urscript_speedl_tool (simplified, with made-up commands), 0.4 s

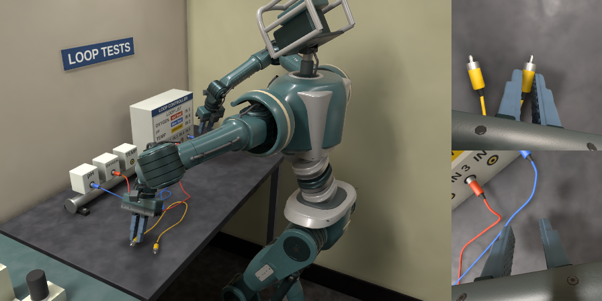R -79 592 1502, -25 91 32, 79 1 61, 30. L -247 691 900, -16 91 -38, -92 0 38, 12. Base. Camera 1524, 1 42 91, 100 -2 0

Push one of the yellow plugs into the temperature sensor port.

right: speedl(in_tool([0.000, 0.000, 0.000, 0.00, 0.00, 0.00]), a=5)
right: rq_move(185)
left: speedl(in_tool([-0.108, 0.065, -0.084, -0.29, -0.02, 0.65]), a=5)
left: rq_move(255)
set_base([0.000, 0.000, 0.000])
